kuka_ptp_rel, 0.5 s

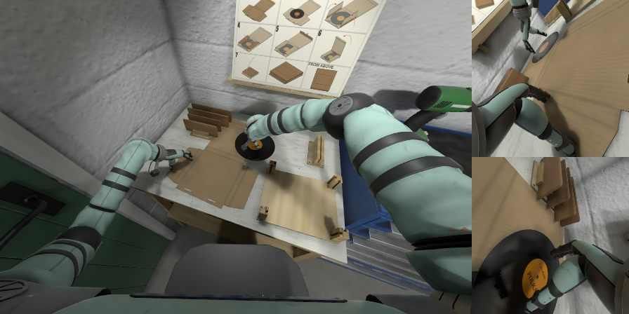R joints 96 19 -124 62 74 -37 68, 625 -68 38, 11 -33 -94, 88 47 -5, 81, tips 12 -10 103, 18 89 104, 3 90 105. L joints 22 33 -10 91 78 -81 -15, 500 253 13, 6 3 -100, -63 77 -2, 81, tips 13 11 103, 18 -89 104, 3 -90 105. Torso joints 293. Base. Head 1 49. Camera 110 2 593, 60 1 -80, 2 -100 0

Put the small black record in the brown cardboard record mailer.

R: PTP_REL {A1 -3.11, A2 10.41, A3 2.05, A4 5.43, A5 -8.33, A6 3.09, A7 -1.59}
L: PTP_REL {A1 -0.23, A2 0.05, A3 0.14, A4 0.52, A5 0.17, A6 0.07, A7 0.06}
